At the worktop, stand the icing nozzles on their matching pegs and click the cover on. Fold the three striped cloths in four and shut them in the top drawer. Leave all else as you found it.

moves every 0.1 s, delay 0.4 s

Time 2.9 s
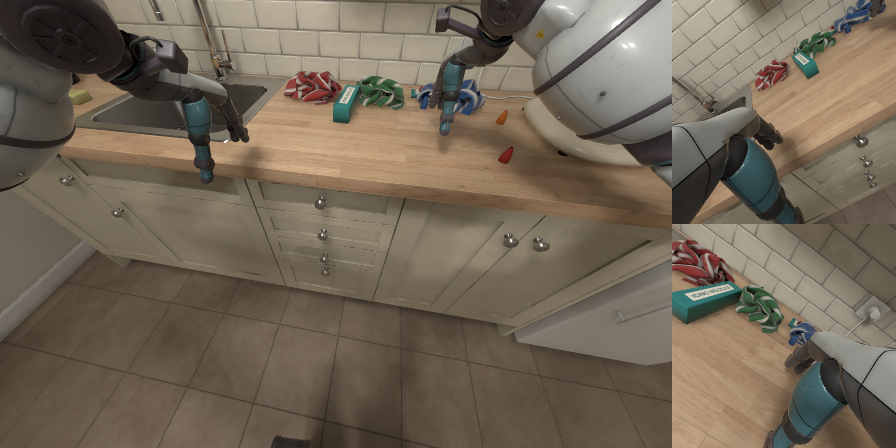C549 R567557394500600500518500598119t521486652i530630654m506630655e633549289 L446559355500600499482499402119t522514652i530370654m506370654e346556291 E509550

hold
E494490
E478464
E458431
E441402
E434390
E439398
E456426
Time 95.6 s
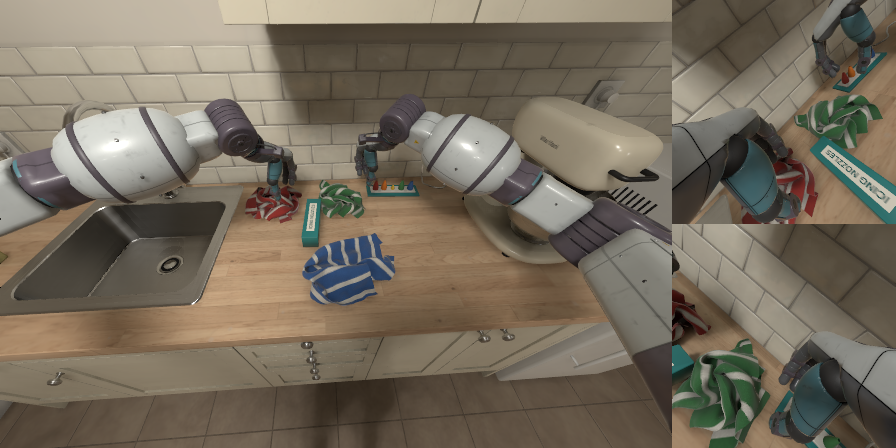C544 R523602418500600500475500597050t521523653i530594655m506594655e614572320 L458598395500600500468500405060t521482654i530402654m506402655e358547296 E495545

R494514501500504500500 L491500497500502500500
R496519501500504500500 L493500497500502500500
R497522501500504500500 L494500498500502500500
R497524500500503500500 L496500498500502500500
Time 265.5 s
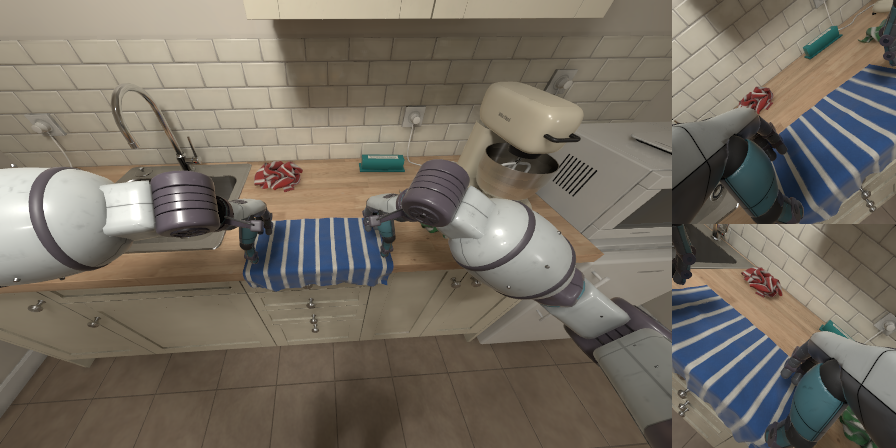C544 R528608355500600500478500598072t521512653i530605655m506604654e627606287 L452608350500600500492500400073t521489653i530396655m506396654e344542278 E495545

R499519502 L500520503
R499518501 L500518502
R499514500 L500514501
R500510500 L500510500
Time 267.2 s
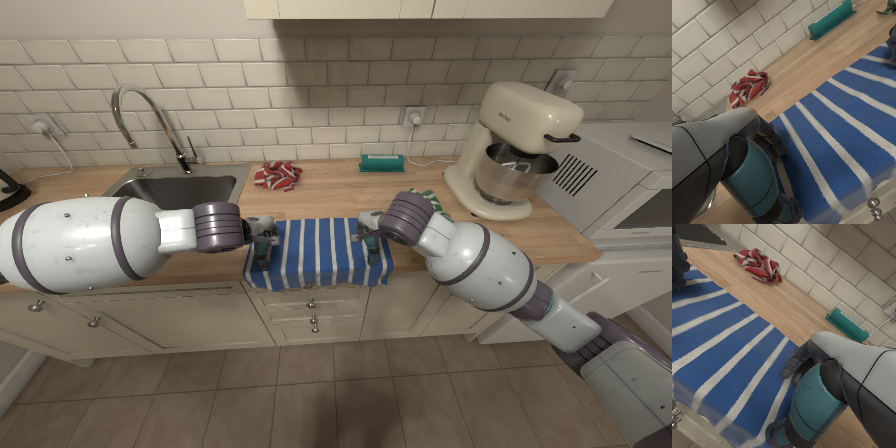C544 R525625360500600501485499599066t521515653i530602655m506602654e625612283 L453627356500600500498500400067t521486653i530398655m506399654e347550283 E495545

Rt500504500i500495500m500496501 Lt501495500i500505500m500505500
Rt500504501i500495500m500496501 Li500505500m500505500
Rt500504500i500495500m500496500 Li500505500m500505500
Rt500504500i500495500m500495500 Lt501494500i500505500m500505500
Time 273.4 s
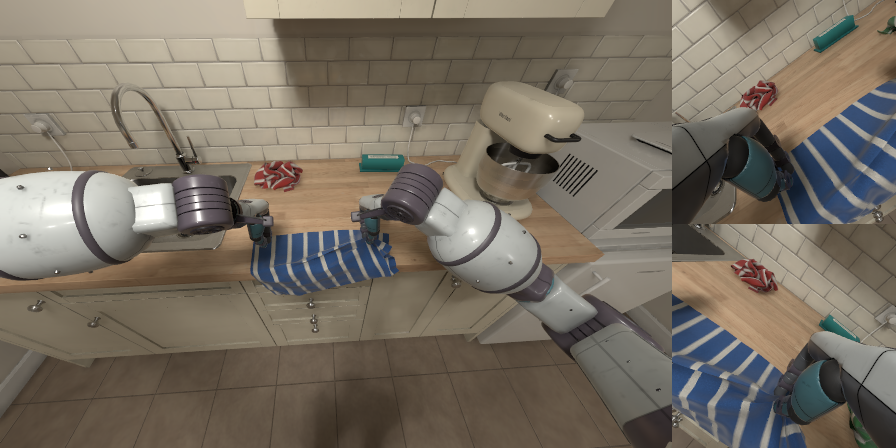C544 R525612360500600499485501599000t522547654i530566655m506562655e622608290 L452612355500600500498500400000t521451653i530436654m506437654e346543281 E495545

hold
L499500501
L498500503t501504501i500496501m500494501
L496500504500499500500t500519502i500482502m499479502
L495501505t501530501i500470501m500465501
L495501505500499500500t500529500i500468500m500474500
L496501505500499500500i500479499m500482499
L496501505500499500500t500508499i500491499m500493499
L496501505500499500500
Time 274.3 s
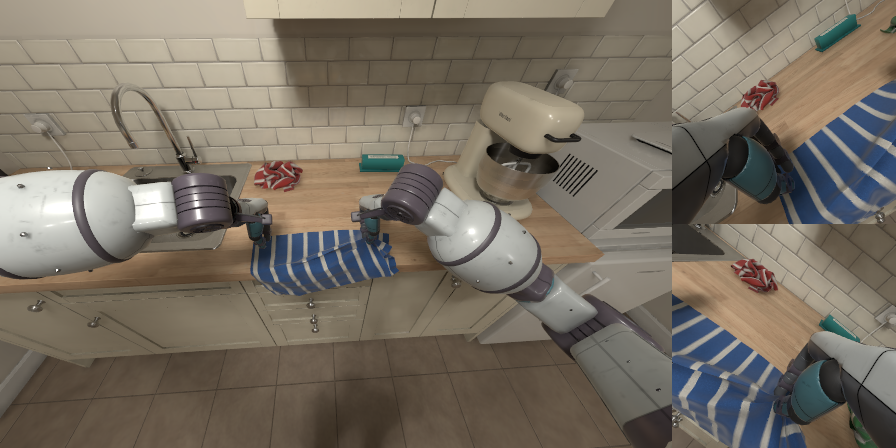C544 R525612360500600499485501599000t522547654i530566655m506562655e622608290 L451612357500600500499500400026t521466655i530420656m505418656e346543281 E495545

L496501504500499500500
L496501504500499500500
L496501504500499500500
L497501504500499500500
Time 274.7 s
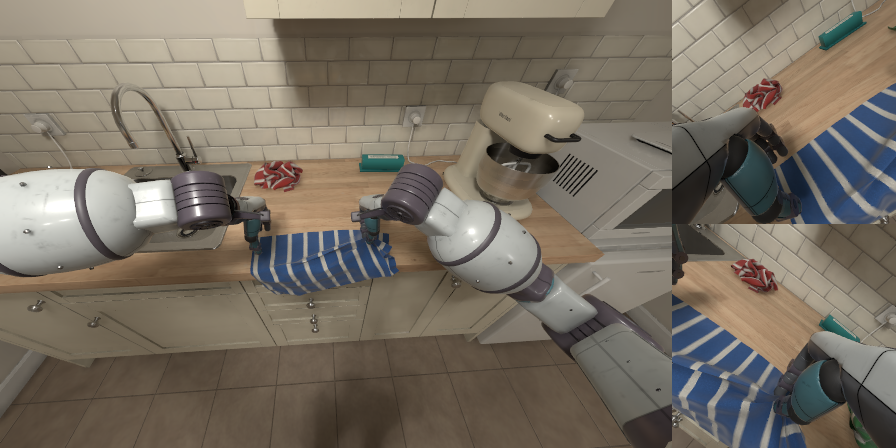C544 R525612360500600499485501599000t522547654i530566655m506562655e622608290 L449612359500600500500500400063t521484653i530400655m506400655e345543280 E495545

L497502503500499500500
L498502503500499500500
L498502503
L498502502500499500500
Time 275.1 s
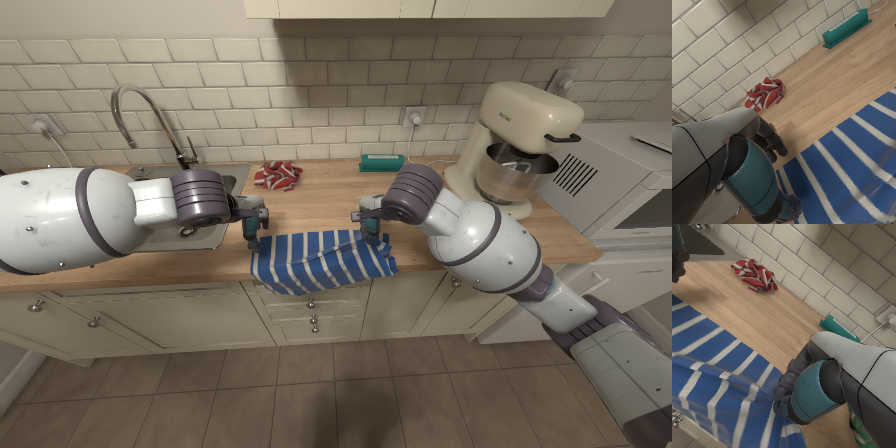C544 R525612360500600499485501599000t522547654i530566655m506562655e622608290 L448613361500600500502500400064t521484653i530400655m506400655e345544280 E495545

L497503502
L497503502
L498504502
L498505502
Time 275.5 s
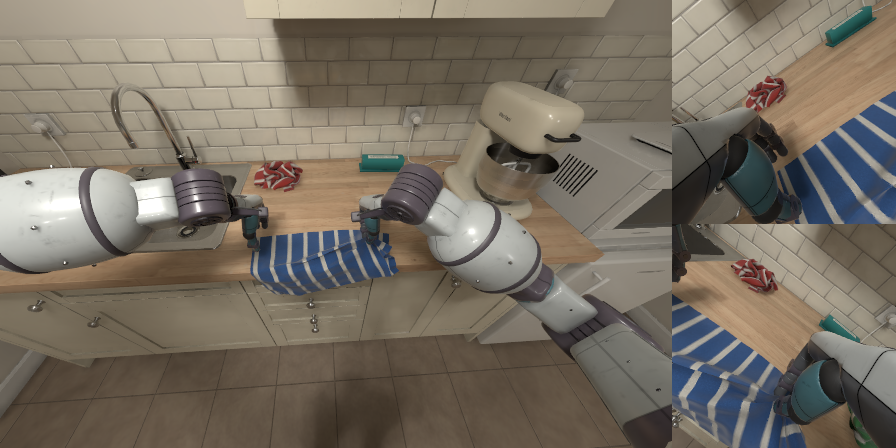C544 R525612360500600499485501599000t522547654i530566655m506562655e622608290 L447614362500600500503500400064t521484653i530400655m506400655e345544280 E495545

L499505502
L499505502
L499506501
L499507501
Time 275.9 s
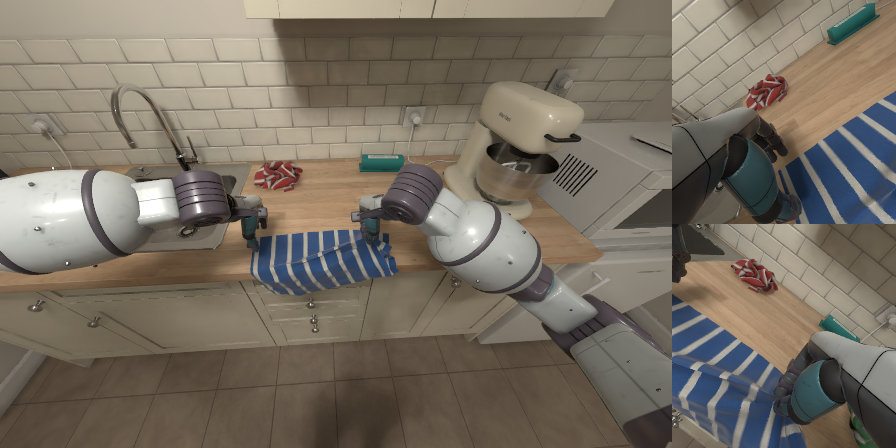C544 R525612360500600499485501599000t522547654i530566655m506562655e622608290 L446615362500600500503500400064t521484653i530400655m506400655e345545280 E495545

L499506501
L499505501e501499501
L499504501
L500503501
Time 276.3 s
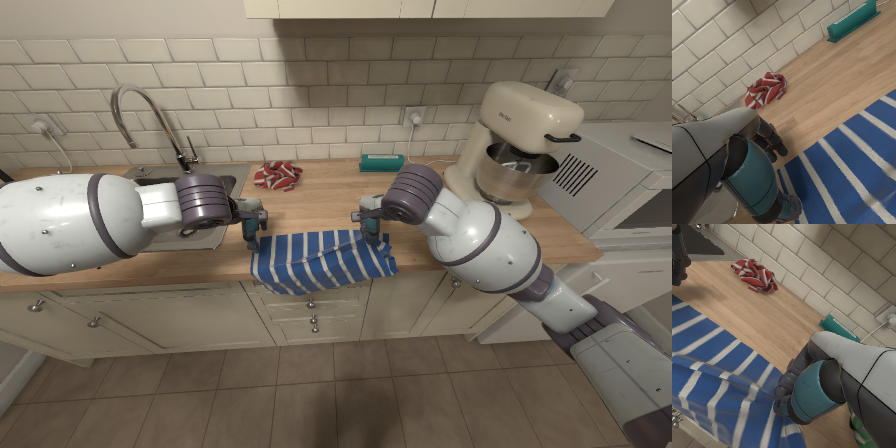C544 R525612360500600499485501599000t522547654i530566655m506562655e622608290 L445618363500600500503500400064t521484653i530400655m506400655e345546280 E495545

hold
hold
hold
L500503499
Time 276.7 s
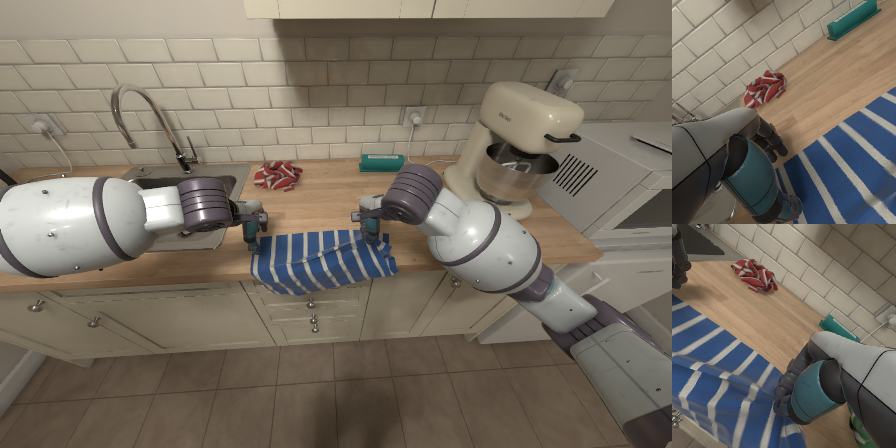C544 R525612360500600499485501599000t522547654i530566655m506562655e622608290 L445620364500600500503500400064t521484653i530400655m506400655e346546280 E495545

L500507499
L500511498
L500512499501500500500
L500511499
L500508500
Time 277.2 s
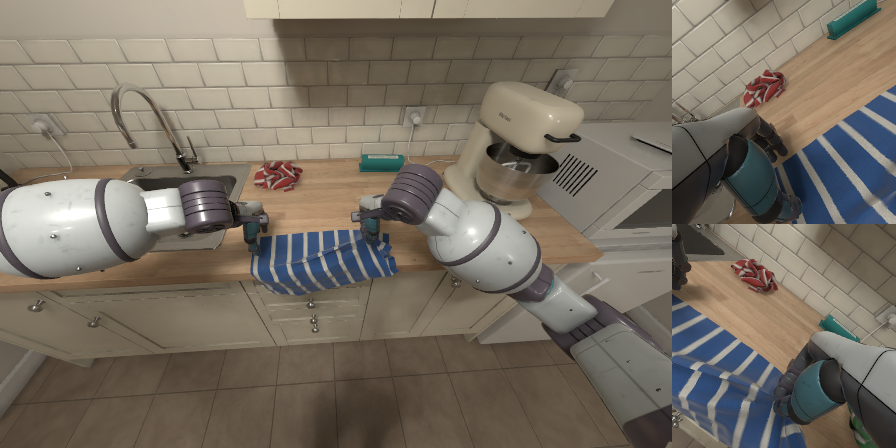C544 R525612360500600499485501599000t522547654i530566655m506562655e622608290 L445621363500600500503500400064t521484653i530400655m506400655e346547280 E495545

L500506500
L500505500
L500504500
hold
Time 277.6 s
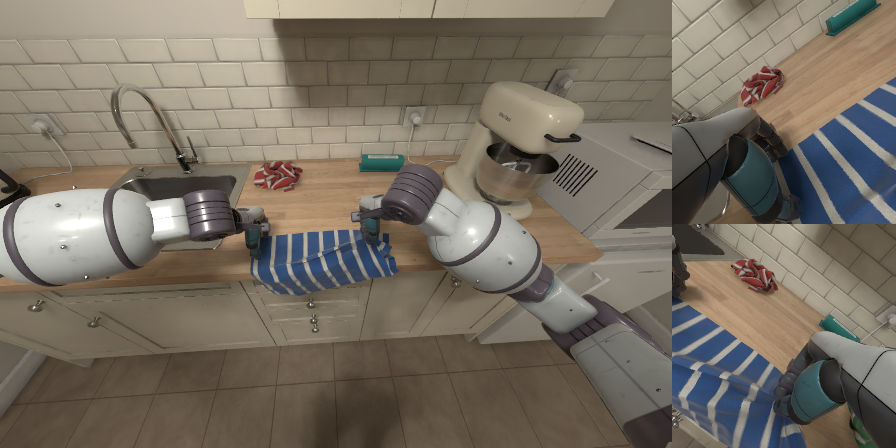C544 R525612360500600499485501599000t522547654i530566655m506562655e622608290 L445625363500600501503501400064t521484653i530400655m506400655e346549280 E495545

hold
L500503500
hold
hold
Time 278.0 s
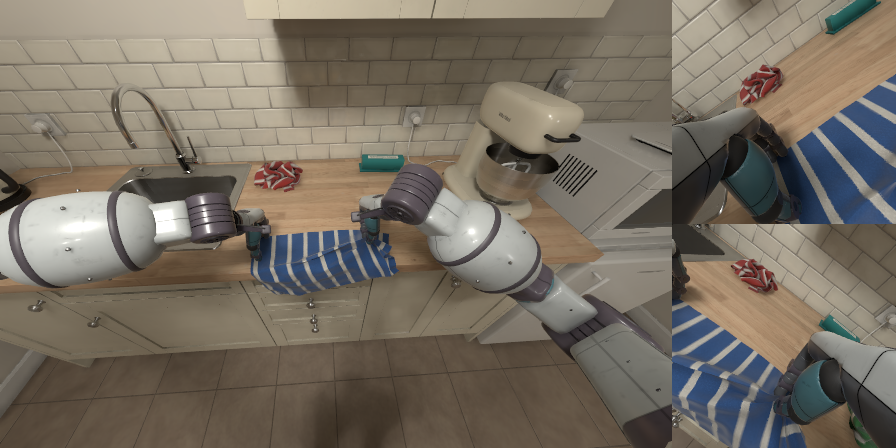C544 R525612360500600499485501599000t522547654i530566655m506562655e622608290 L445626363500600500503500400064t521484653i530400655m506400655e346550280 E495545

Lt500496500i500504500m500504500
Lt500494500i500505500m500505500
Li500505500m500505500
Li500505500m500505500
Lt501495500i500506500m500505500
Li500506500m500505500
Li500506500m500505500
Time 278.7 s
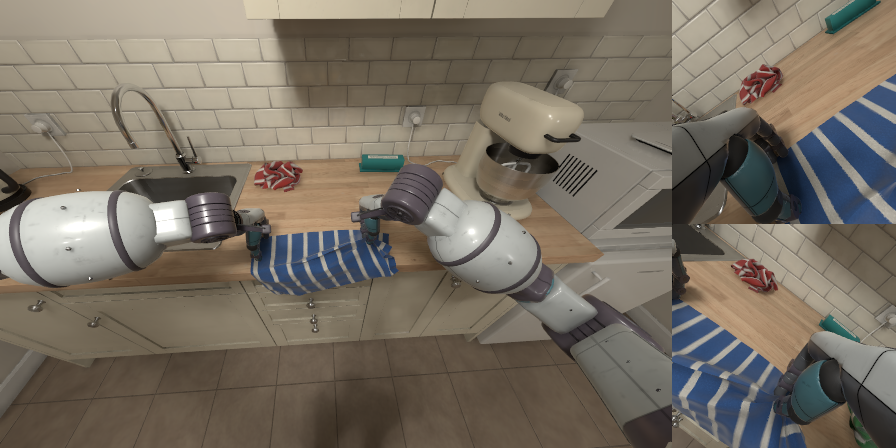C544 R525612360500600499485501599000t522547654i530566655m506562655e622608290 L445626363500600500503500400060t521483653i530403655m506402655e346550280 E495545

Lt500495500i500506500m500505500
Li500506500m500505500
Lt500495500i500506500m500505500
Lt501494500i500506500m500505500
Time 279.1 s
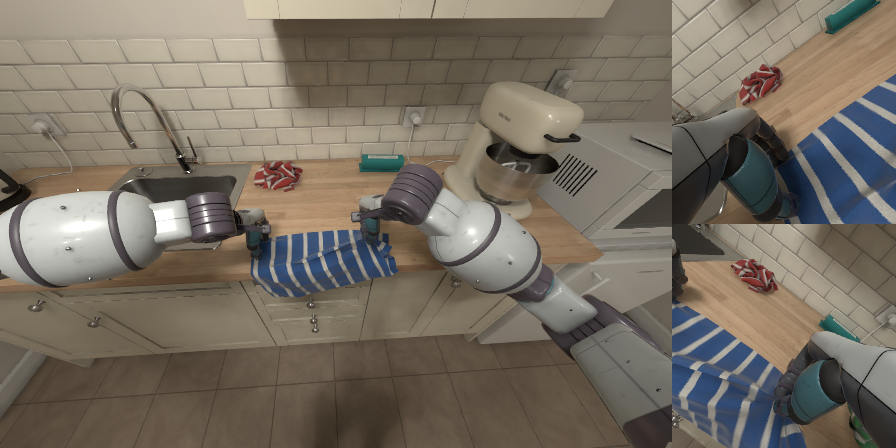C544 R525612360500600499485501599000t522547654i530566655m506562655e622608290 L445626363500600500503500400050t521480653i530410655m506409654e346550280 E495545

Lt501494500i500506500m500505500
Lt501494500i500507500m500505500
Lt501494500i500507500m500505500
Lt500493500i500507500m500505500
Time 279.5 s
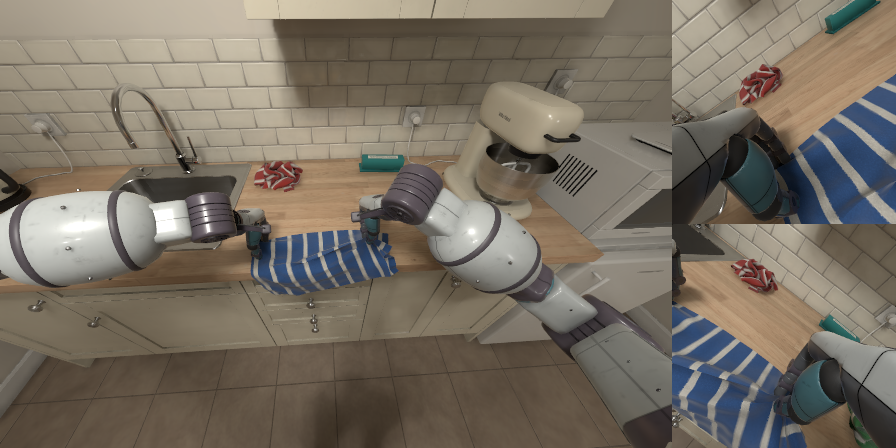C544 R525612360500600499485501599000t522547654i530566655m506562655e622608290 L445626363500600500503500400040t521477653i530417655m506415654e346550280 E495545

Lt500493500i500507500m500505500
Lt500493499i500507499m500505500
Lt501492499i500507499m500505500
Lt501493500i500507500m500505500
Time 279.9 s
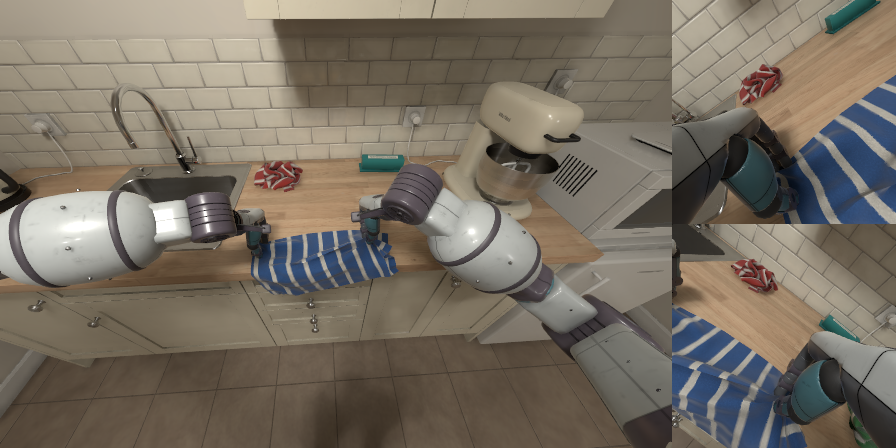C544 R525612360500600499485501599000t522547654i530566655m506562655e622608290 L445626363500600500503500400031t521473654i530424655m506421654e346550280 E495545

Lm500505500
Lt500495500i500506499m500505500
Lt500493500m500505500
Lt500492499m500505500
